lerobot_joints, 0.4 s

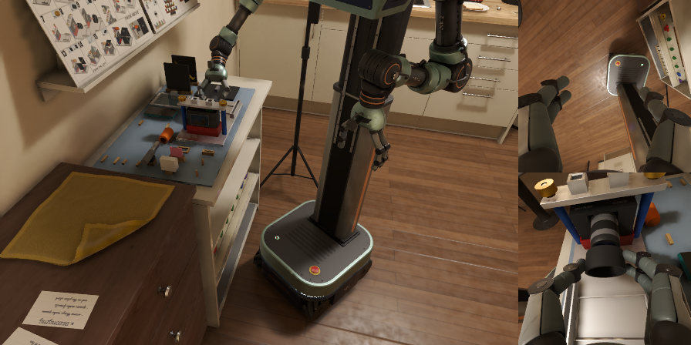R joints -44 48 79 144 -40 -31, 261 -417 97, 59 53 -60, 61 -79 -9, 49, tips 0 -33 145, 12 32 146, -12 34 147. L joints -28 8 139 8 -110 97, 252 252 222, 0 0 -100, 0 -100 0, 100, tips 0 60 146, 12 -58 147, -12 -58 147. Torso joints 900. Base. Camera 973 662 789, -52 -58 -63, -76 65 2
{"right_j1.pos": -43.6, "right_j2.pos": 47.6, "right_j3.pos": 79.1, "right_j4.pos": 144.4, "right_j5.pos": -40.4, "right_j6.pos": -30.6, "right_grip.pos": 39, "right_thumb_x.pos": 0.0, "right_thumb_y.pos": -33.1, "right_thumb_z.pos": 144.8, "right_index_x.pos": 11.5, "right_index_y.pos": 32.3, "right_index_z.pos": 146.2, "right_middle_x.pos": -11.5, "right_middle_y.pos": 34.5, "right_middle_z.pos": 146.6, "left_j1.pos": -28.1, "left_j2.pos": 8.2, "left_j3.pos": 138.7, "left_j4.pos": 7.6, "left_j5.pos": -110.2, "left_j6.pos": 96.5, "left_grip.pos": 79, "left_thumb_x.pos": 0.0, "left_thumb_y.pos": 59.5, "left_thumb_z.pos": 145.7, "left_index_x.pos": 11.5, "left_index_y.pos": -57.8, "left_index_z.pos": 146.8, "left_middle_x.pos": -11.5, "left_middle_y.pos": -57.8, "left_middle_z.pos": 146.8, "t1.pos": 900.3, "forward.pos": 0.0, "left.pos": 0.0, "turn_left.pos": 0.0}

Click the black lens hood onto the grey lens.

{"right_j1.pos": -40.9, "right_j2.pos": 46.1, "right_j3.pos": 78.9, "right_j4.pos": 141.0, "right_j5.pos": -41.1, "right_j6.pos": -28.5, "right_grip.pos": 27, "right_thumb_x.pos": 0.0, "right_thumb_y.pos": 2.0, "right_thumb_z.pos": 131.8, "right_index_x.pos": 11.5, "right_index_y.pos": 2.4, "right_index_z.pos": 136.3, "right_middle_x.pos": -11.5, "right_middle_y.pos": 2.6, "right_middle_z.pos": 136.6, "left_j1.pos": -28.1, "left_j2.pos": 8.2, "left_j3.pos": 138.7, "left_j4.pos": 7.7, "left_j5.pos": -110.2, "left_j6.pos": 96.6, "left_grip.pos": 80, "left_thumb_x.pos": 0.0, "left_thumb_y.pos": 58.7, "left_thumb_z.pos": 145.3, "left_index_x.pos": 11.5, "left_index_y.pos": -57.7, "left_index_z.pos": 147.0, "left_middle_x.pos": -11.5, "left_middle_y.pos": -57.7, "left_middle_z.pos": 147.0, "t1.pos": 900.3, "forward.pos": 0.0, "left.pos": 0.0, "turn_left.pos": 0.0}
